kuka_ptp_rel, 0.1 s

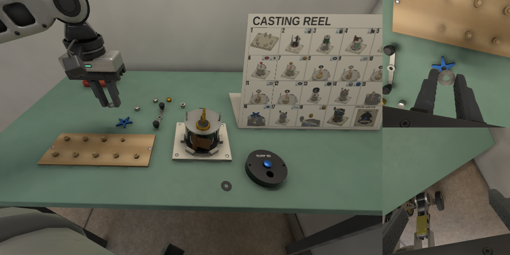R joints 130 64 -103 95 -71 112 -148, 400 -357 1075, 0 0 -100, 0 -100 0, 110. L joints 121 79 -108 117 100 -98 58, 357 353 952, 0 0 -100, -34 94 0, 23. Torso joints 328. Base. Head 22 45. Camera 115 30 1204, 65 26 -71, 37 -93 0

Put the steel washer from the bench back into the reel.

L: PTP_REL {A1 0.08, A2 -3.76, A3 1.55, A4 0.55, A5 2.29, A6 0.15, A7 4.31}
L: GRIP(12.5)
